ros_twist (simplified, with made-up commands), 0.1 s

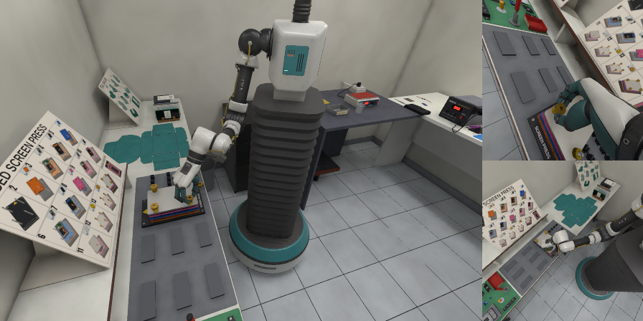R 487 -330 93, 1 0 -100, 88 -47 1, 19, tips 15 28 124, 24 63 125, 5 63 125, -10 43 56, -22 42 51. Base. Camera 1037 -66 702, -79 -11 -60, -16 99 3

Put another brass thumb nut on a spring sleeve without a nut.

twist: {linear: {x: 0.000, y: -0.003, z: -0.001}, angular: {x: 0.00, y: 0.00, z: 0.00}}
gripper: {position: 0.025}
thumb: {thumb_x: -0.001, thumb_y: -0.028, thumb_z: 0.003}
index: {index_x: -0.006, index_y: 0.023, index_z: 0.002}
middle: {middle_x: 0.000, middle_y: 0.023, middle_z: 0.001}
ring: {ring_x: 0.000, ring_y: 0.000, ring_z: 0.000}
little: {little_x: 0.000, little_y: 0.000, little_z: 0.000}
cmd_vel: {linear: {x: 0.000, y: 0.000}, angular: {z: 0.00}}
